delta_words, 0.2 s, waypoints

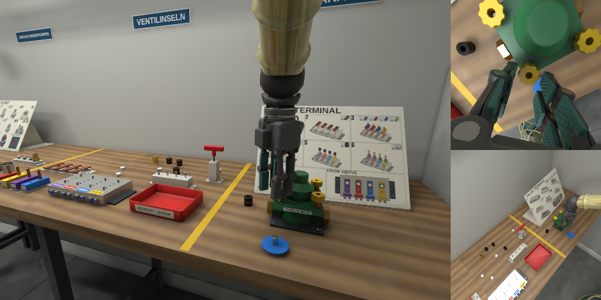R 110 208 462, 0 100 0, 40 0 -92, 34. Base. Camera 321, 0 26 96, 100 1 0

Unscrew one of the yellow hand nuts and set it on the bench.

R left 1 away 7 cw 25 B500500500
